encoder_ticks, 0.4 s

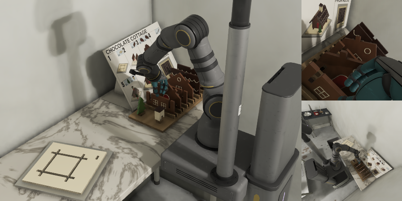R joints -31 16 -37 124 -38 48 113, 401 -123 109, 0 0 -100, -1 -100 0, 19, tips 13 24 105, 18 55 105, 3 55 105. Torso joints 582. Base. Camera -429 988 946, 53 -66 -53, -79 -61 -3
1695,2231,1632,3454,1614,2591,3339,19,13,24,105,18,55,105,3,55,105,582,0,0,2048

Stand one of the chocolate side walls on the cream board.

1703,2289,1640,3461,1621,2536,3368,18,13,24,105,18,54,106,3,54,105,582,0,0,2048
